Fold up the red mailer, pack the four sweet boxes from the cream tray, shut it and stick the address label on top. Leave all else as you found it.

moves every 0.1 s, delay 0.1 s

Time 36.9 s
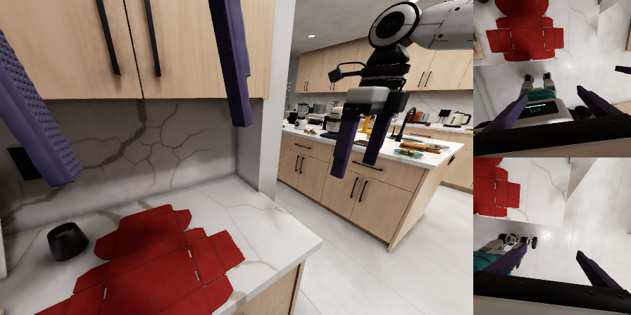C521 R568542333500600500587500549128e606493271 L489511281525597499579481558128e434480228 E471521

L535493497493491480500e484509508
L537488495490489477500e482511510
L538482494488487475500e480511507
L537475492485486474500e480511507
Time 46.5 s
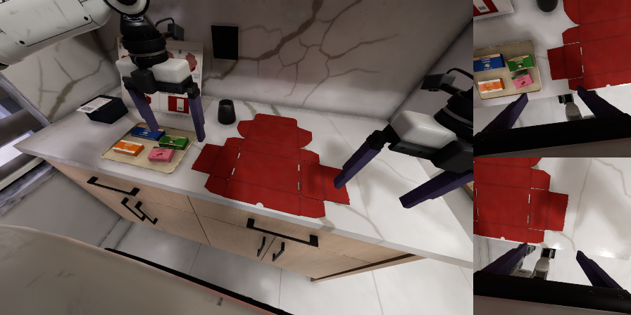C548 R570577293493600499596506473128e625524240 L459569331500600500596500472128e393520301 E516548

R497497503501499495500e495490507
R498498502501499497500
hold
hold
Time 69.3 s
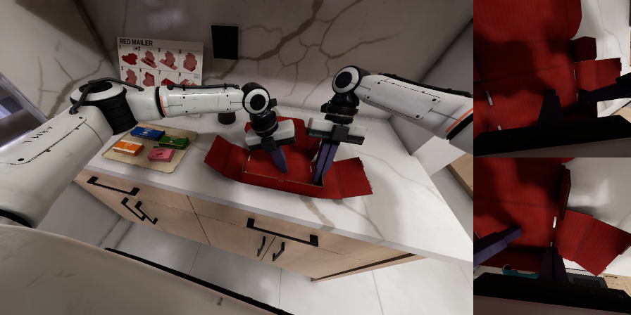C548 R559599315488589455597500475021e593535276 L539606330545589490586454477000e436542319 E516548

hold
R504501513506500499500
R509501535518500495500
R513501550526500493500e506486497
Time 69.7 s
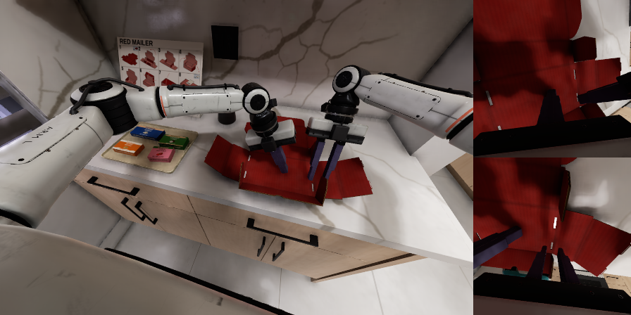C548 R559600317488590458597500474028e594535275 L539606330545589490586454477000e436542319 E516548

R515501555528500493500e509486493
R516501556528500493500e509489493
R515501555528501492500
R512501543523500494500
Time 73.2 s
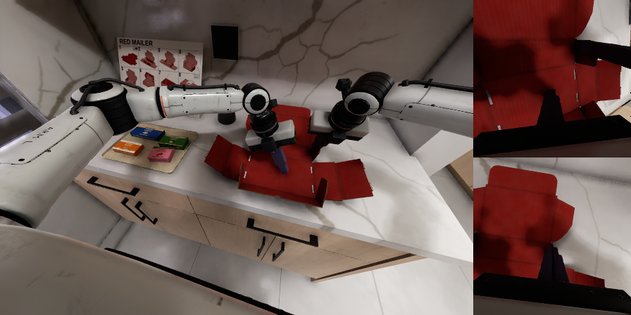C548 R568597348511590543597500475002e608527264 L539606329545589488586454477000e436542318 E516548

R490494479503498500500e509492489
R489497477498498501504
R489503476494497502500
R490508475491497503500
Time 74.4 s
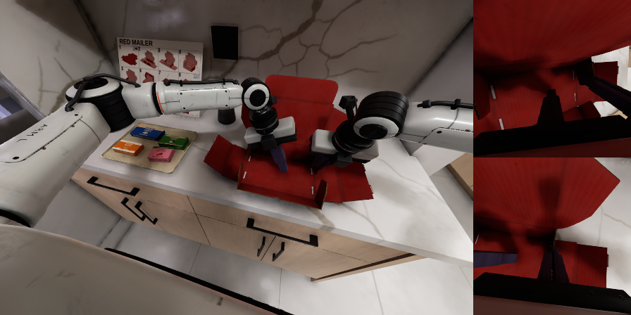C548 R563600329509593536597500476003e614527258 L537601328543590490587456479000e435540319 E516548

L466460482503500514500
L464463482503500515500e495463496
L460472481503500515500e493465494
L456482479503500516500e491474494
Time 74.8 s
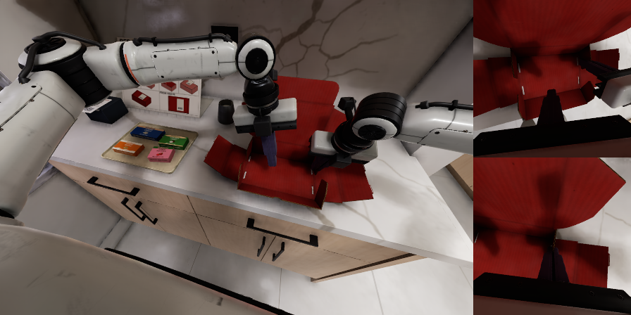C548 R563601329509593535597500476002e614527258 L520583319522598496595478477000e430522317 E516548

L452494478503500516500e489483495
R498507500498499501500 L453504478502500515500e488490496
L466518485501500511500e492498498
L483526495500501506500e497507501
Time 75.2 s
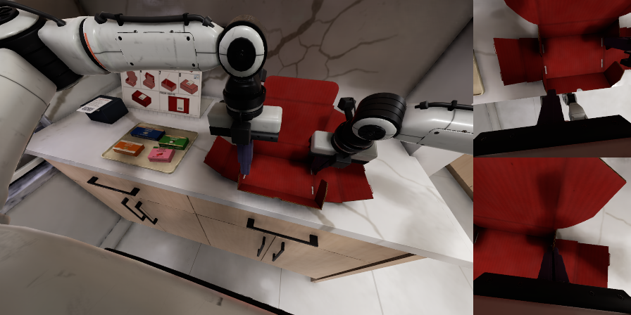C548 R563601329508593535597500476002e614527258 L502585310502600500597498477000e425517315 E516548

L496519510
L503507523
L506503528
L507504530
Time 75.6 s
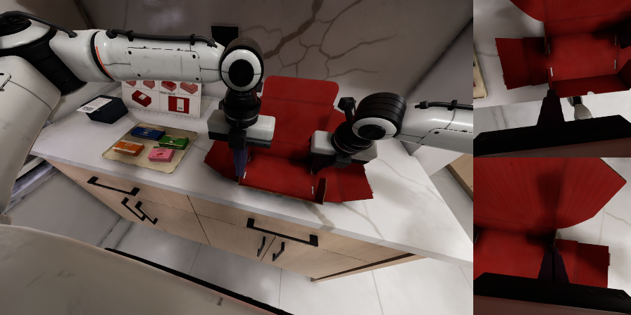C548 R563601329508593535597500476002e614527258 L502589318500600500597500476000e427520316 E516548

L507505529
L507505527
L506505525
L505505523
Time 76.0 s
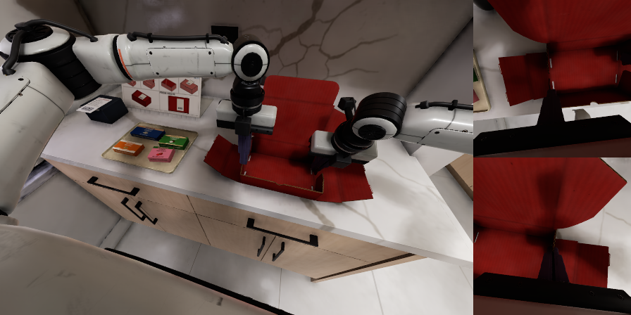C548 R563601329508593535597500476002e614527258 L504590329500600499597500476000e431522317 E516548

L504507519
L504507515501500500500
L503508510
L501510506e501500500
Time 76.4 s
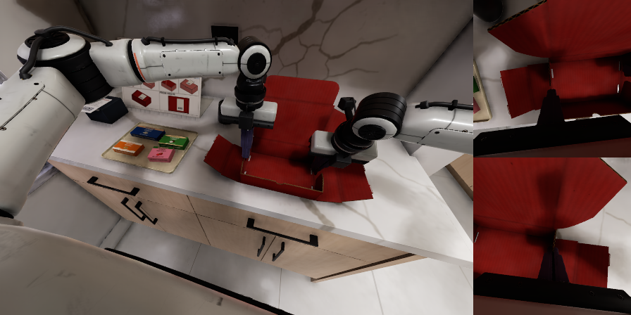C548 R563601329508593535597500476002e614527258 L506592335500600500597500476000e433524318 E516548

L500511503
L500511500
L500509499
hold
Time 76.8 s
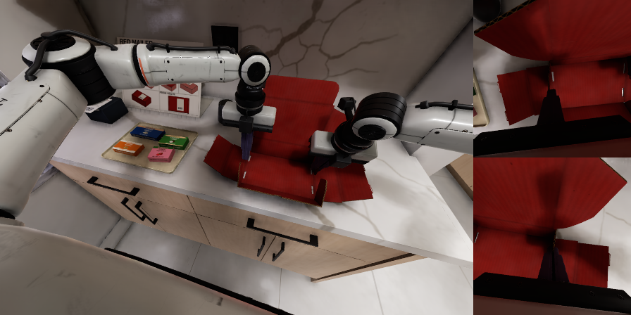C548 R562601329508593535597500476002e614527258 L506596336499600500597501476000e434525318 E516548

hold
R499506500498499500490 L500481498500501500500
R499507500499499500500 L499463494500502500500
R499508499503499499500 L496466483500502500500
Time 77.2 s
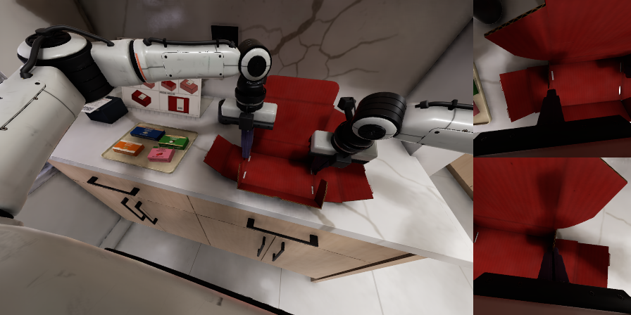C548 R562601329508593535597500476002e614527258 L506588335500600500597500475000e433521317 E516548

R499510498507499498500 L492481471
R499510498508500497500e503502497 L489493464499501500500
R499510498508500497500 L489499464e488495497
R500510498507499497500 L494501477e493495498
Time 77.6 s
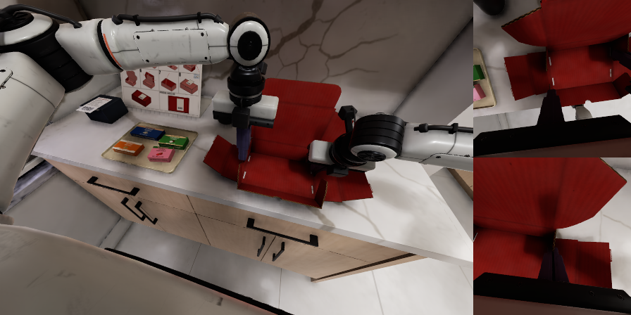C548 R562602328512586550597500476002e616528256 L502583320500600500596500473000e427518316 E516548

R500510498506499498500
R500509499503500499500 L500501500
R500508499
hold
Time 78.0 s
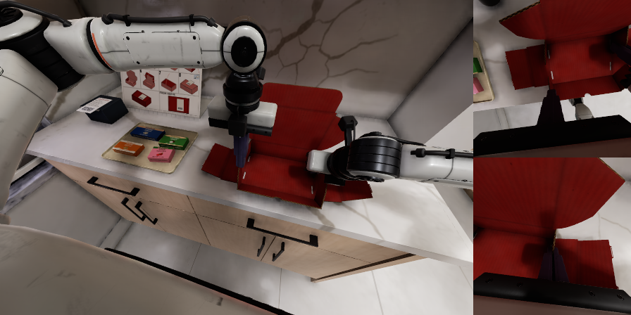C548 R562603328513582555597500476002e616529255 L501583318500600500596500473000e426518315 E516548

hold
R500509498495499500500 L496500484
R500509497491499501500 L492503470500499500500
R500510497488500503500 L493512477
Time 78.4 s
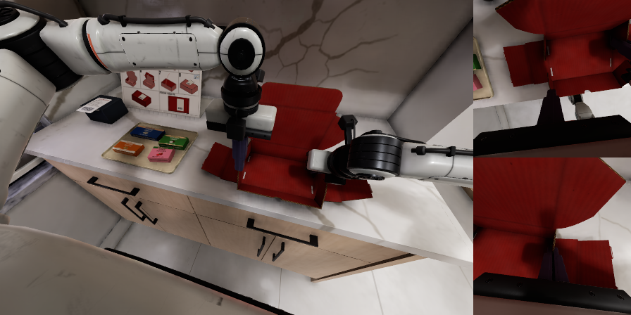C548 R562603328512584552597500477002e616529256 L499584311500600500597500474000e425518315 E516548

R499511496486500503500 L497521490
R499511496486500503500 L499516497
R499511496487500503500
R499510497490499502500 L500501501
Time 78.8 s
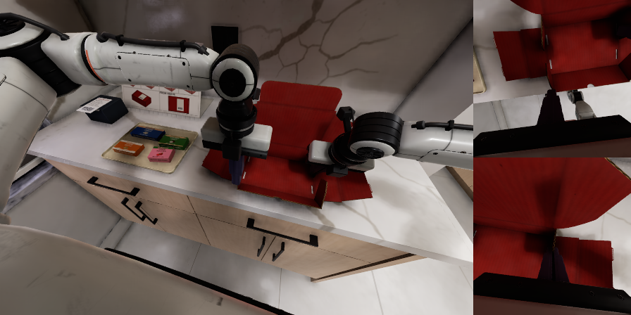C548 R562603328510591541597500476002e615528257 L499589308500600500597500474000e424520315 E516548

hold
hold
hold
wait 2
L501501502
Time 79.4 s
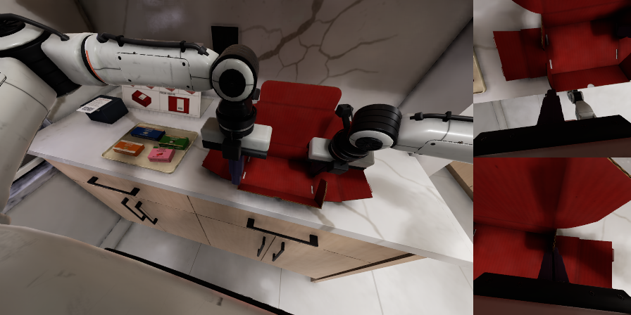C548 R562603327509592537597500477002e614527258 L499589308500600500597500474000e424520316 E516548

hold
hold
hold
L504500513
L507500526
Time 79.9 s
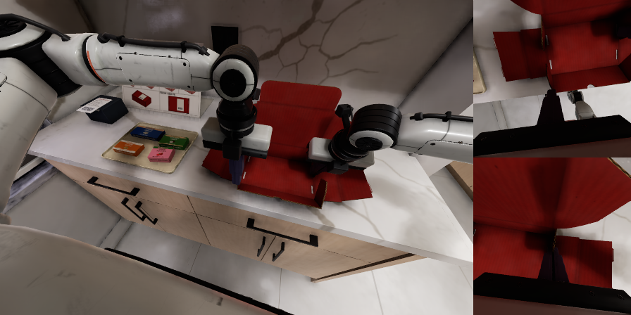C548 R562604327509592537597500477002e614527258 L499590309500600500597500474000e424521316 E516548

L508501531
L508503530e509499501
L507505529e509499501
L507505528e509503502
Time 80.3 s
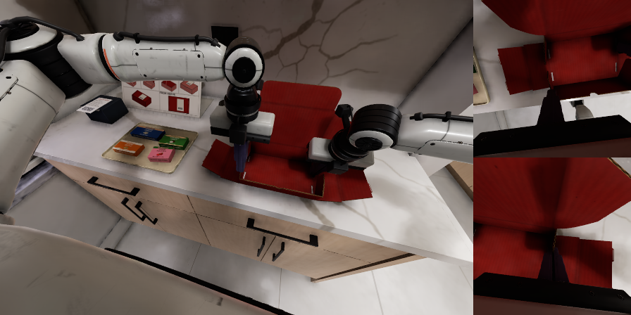C548 R562603327509592537597500477002e614527258 L502589322500600499597500474000e428521316 E516548

L507505525
L506505523
L505506519
L504508515
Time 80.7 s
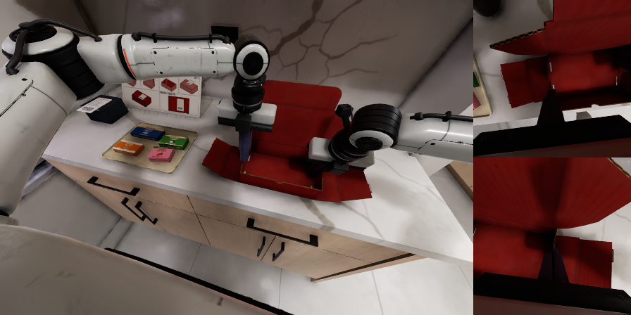C548 R562603327509592537597500477002e614527258 L505591331500600499597500474000e431522317 E516548

L503509510
L502510506
L501511503
L500512501
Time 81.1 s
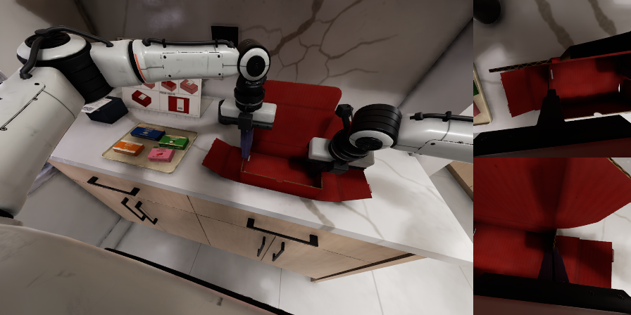C548 R562603327509593537597500477002e614527258 L506594336500600500597500474000e433524318 E516548

hold
L499509499
L499509499499500501500
hold
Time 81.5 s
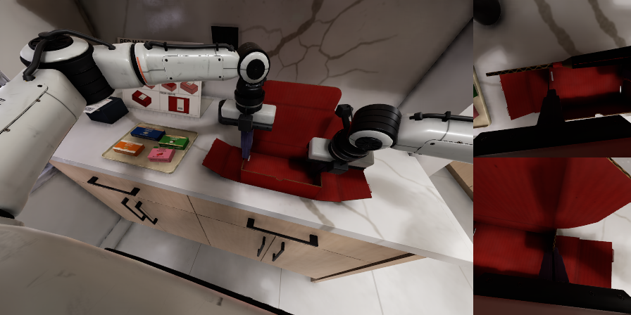C548 R562604328509592537597500477002e614527258 L506594336500600501597500474000e433525318 E516548

hold
R500505499
R500502500497500501520
R500501500
R500501500497500501500
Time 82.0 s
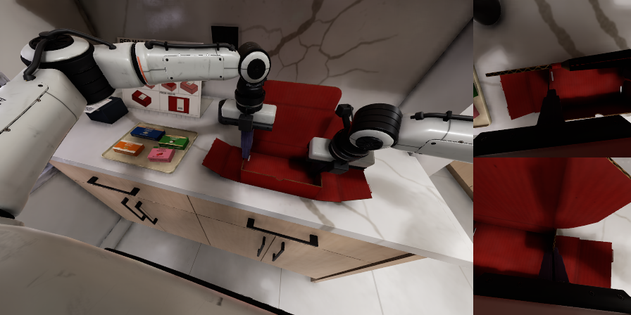C548 R562603327509593536597500477002e614527258 L506594336500600501597500475000e433525318 E516548

hold
L499509498
hold
R500498500
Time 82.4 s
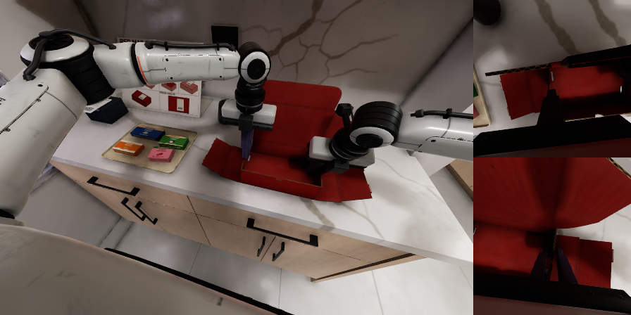C548 R562603327508593535597500477022e614527258 L506594336500600501597500475000e433525318 E516548

R499484498498501500500
R499468496497502501500e499482497
R499462494497502501503
R503464492496502502507
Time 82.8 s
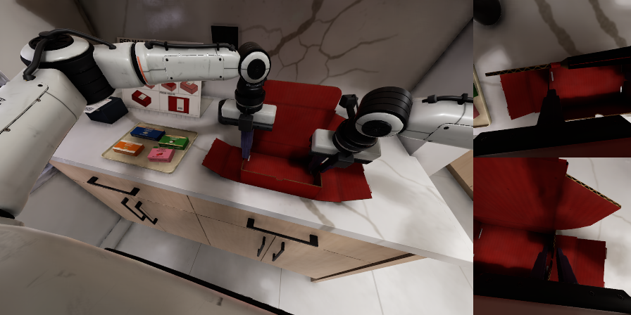C548 R561594326508594532597501475022e614521257 L506594336500600501597500475000e433525318 E516548

R515474490493501505500
R528486488490500508505
R535493486488499509500
R536495486488499509506
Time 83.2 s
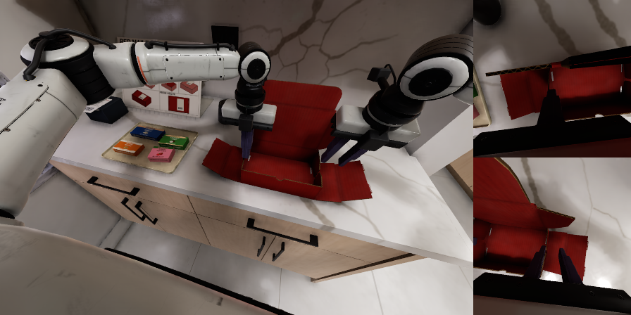C548 R570584320500598521596506474034e620521248 L506594336500600501597501475000e433525318 E516548

R536495487489499509500e511504483
R534496487489499508500e508502486
R521498492493499505500
hold
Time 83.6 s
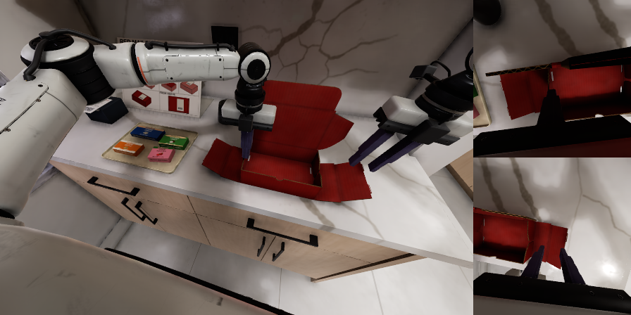C548 R583582315487599506596514474040e623522243 L506594336500600501597501475000e433525318 E516548

R500500501
hold
hold
hold
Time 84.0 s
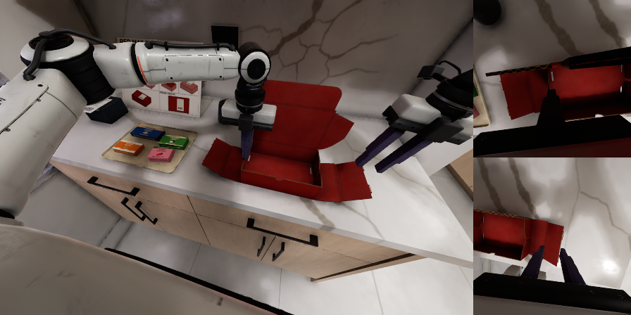C548 R585581314486599504595515474040e623523243 L506594336500600501597501475000e433525318 E516548

R500501502
hold
hold
hold
R517510496500501501505
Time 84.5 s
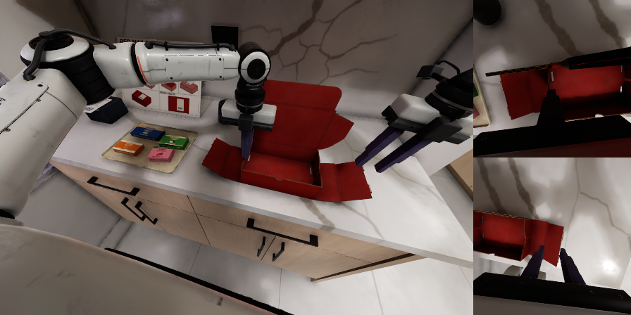C548 R585581314486599504595514474040e623523243 L506594336500600501597501475000e433525318 E516548

R533519492500501502509
R537524490500500503500
R531525492501500503500
R516530497501500503500
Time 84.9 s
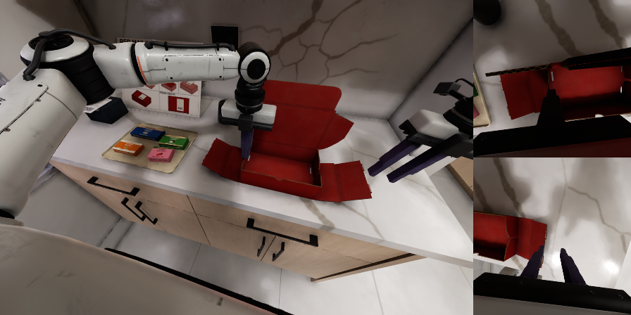C548 R599591310482598505595519473049e628529234 L506594336500600501597501475000e433525318 E516548

R498530501501500503500
R481509506501500504500e499501503
R471485509502500505500e497494507
R469475510e495490511
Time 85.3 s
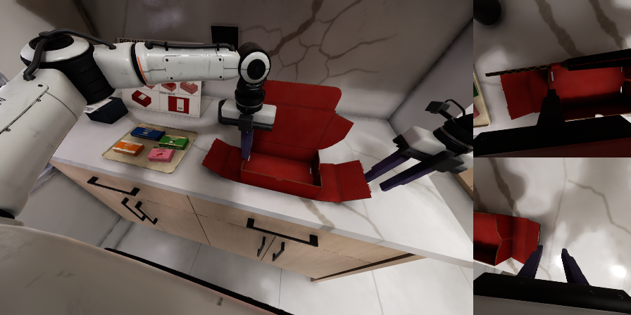C548 R593595312476597507593525474049e628530235 L506594336500600501597501475000e433525318 E516548

R470476509500500501500
R469479510
R468482510
R467487510
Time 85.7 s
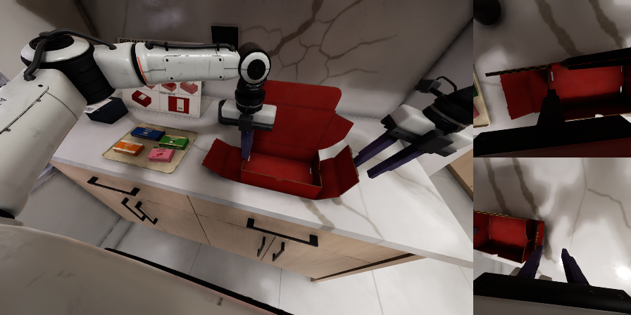C548 R579585316475597507593526474049e624526242 L506595336500600501597501475000e433525318 E516548

R467491510
R472493509499500497500
R479495507498500493500e484487521
R483499506498500493500e484487519
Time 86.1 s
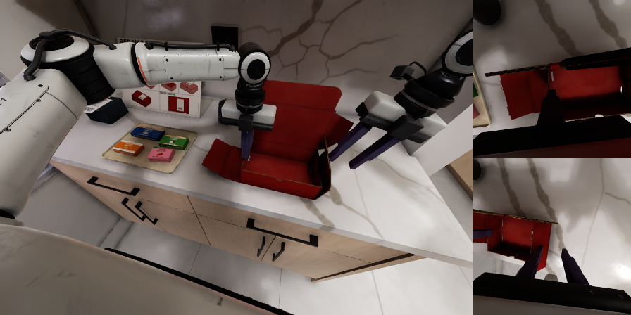C548 R568582319479598506594522474049e620524249 L506595336500600501597501475000e433525318 E516548

R485503505498500493500
R486507505498500493500
R487510505498500492500
R489514504498500493500
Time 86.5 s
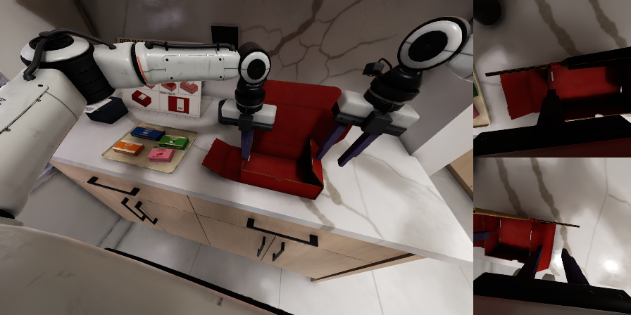C548 R562583321490599503596510473049e613519257 L506594336500600501597501475000e433525318 E516548

R491516503498500494500
R494516503498500495500 L499507498
R495515502499499497505 L499505498
R495514502
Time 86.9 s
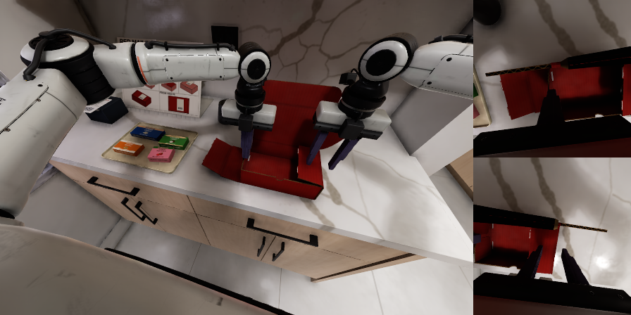C548 R558589322500600501596500473049e606520264 L506594336500600501597501475000e433524318 E516548

R494513502 L500505498
R495513502
R498512501499500500494
R501512500
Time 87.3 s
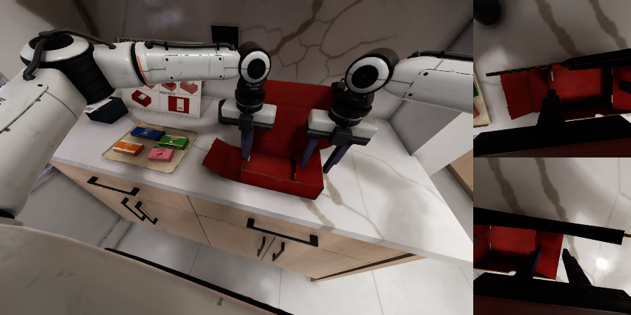C548 R556594322500600501596501473054e605522265 L506594336500600501597501475000e433524318 E516548

R502512500500500500478
R504511499
R506511499500500499500
R503512499498500495497e492497506
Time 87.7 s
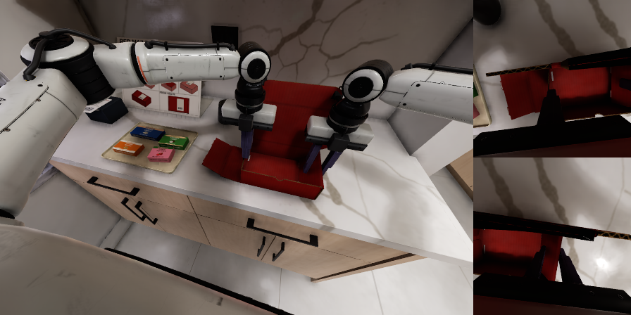C548 R557599322500600501596500473032e606524265 L506594336500600501597501475000e433525318 E516548

R503510499497500489503e482495514
R503506500496500486500e478495516
R503505500496500488497
R502504500498500493500
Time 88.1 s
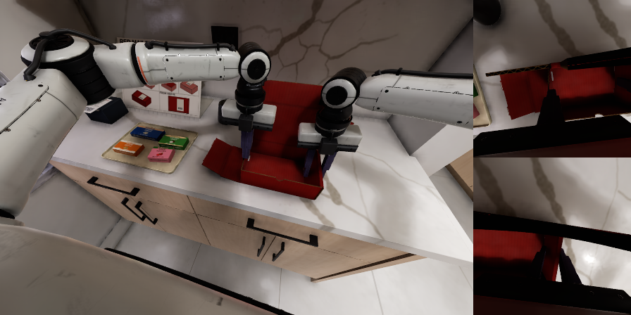C548 R559601322517598495595482474035e598522271 L506594336500600501597500475000e433525318 E516548

R503502500499500497490
R504500499500500499490
R505500499500500500490
R505500500500500499490
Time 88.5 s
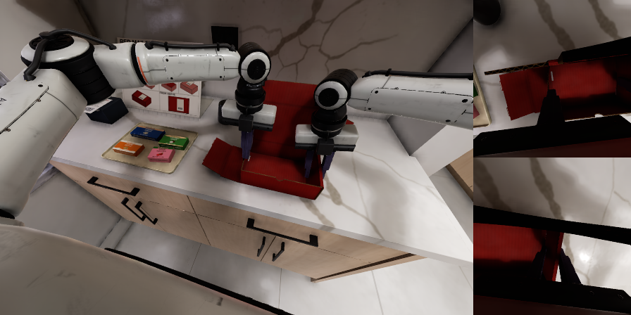C548 R559601321518598495595481474028e598522271 L506594336500600500597500474000e433525318 E516548

R504500500499500498490
R504503500499501498490
R502509500500500498490
R502514500500500498490
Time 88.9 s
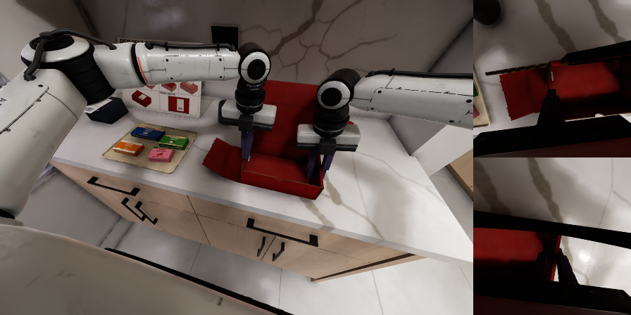C548 R561601321519598495595481474019e599522271 L506595336500600501597501475000e433525318 E516548

R500519500
R499518500
hold
hold
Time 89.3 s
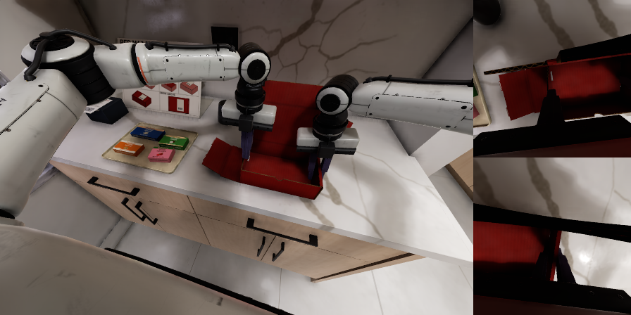C548 R561604322519598496595481474018e599524271 L506594336500600501597500474000e433525318 E516548

R500506500498500499492 L499498501
R500501501498500499510 L497489503499501500510
R501500501498500497505 L494473504500501499508
R501499499499500499500 L487463504500500498523
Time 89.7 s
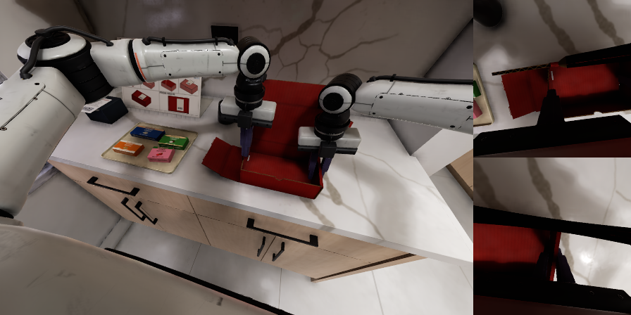C548 R561603321517598496595483474016e600524270 L505591336500600500596500474000e433524317 E516548

R498495499501500508500 L474470507499500495500e469489493
R495490502504500517477 L462482511498500493530e457497491
R496492502504500513500 L457488512497500493500e452504488
R499498500501500504500 L460490511497500493500e458506487
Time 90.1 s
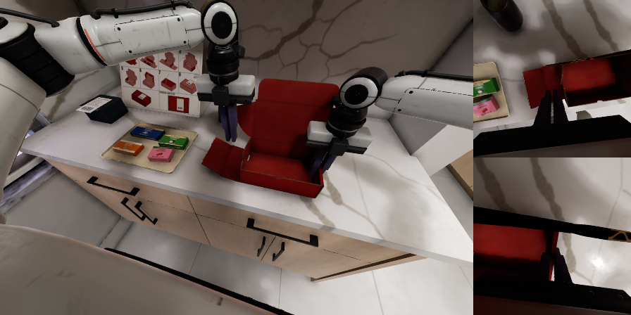C548 R559601322500600500596500474009e607525264 L490578341509600498596490474023e415520313 E516548

R499503501 L475495506
R500505501 L491499502
R501504500
hold
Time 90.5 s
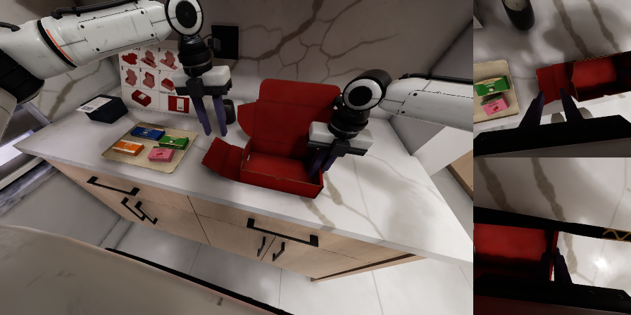C548 R559602322500600500597500474009e607526264 L483577342513599496596487474040e408521311 E516548

L500501500500500500500
hold
hold
hold
R500500499 L500500499
